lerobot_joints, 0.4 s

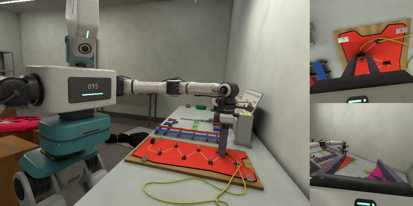R joints -2 60 74 112 -54 90 -14, 321 -396 1177, 71 69 -12, 69 -72 -3, 128. L joints 92 30 -89 53 -90 93 37, 612 285 830, 0 0 -100, 25 -97 0, 38. Torso joints 238. Base. Camera 730 -454 1131, -52 84 -16, 84 54 5
{"right_j1.pos": -1.6, "right_j2.pos": 60.2, "right_j3.pos": 74.2, "right_j4.pos": 111.9, "right_j5.pos": -53.5, "right_j6.pos": 89.7, "right_j7.pos": -14.5, "right_grip.pos": 100, "left_j1.pos": 92.3, "left_j2.pos": 30.5, "left_j3.pos": -89.1, "left_j4.pos": 53.0, "left_j5.pos": -89.8, "left_j6.pos": 92.8, "left_j7.pos": 37.2, "left_grip.pos": 29, "t1.pos": 238.1, "forward.pos": 0.0, "left.pos": 0.0, "turn_left.pos": 0.0}

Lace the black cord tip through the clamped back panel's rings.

{"right_j1.pos": -1.6, "right_j2.pos": 60.2, "right_j3.pos": 74.2, "right_j4.pos": 112.0, "right_j5.pos": -53.5, "right_j6.pos": 89.7, "right_j7.pos": -14.4, "right_grip.pos": 100, "left_j1.pos": 92.2, "left_j2.pos": 32.3, "left_j3.pos": -88.9, "left_j4.pos": 56.7, "left_j5.pos": -89.6, "left_j6.pos": 93.0, "left_j7.pos": 39.2, "left_grip.pos": 29, "t1.pos": 238.1, "forward.pos": 0.0, "left.pos": 0.0, "turn_left.pos": 0.0}
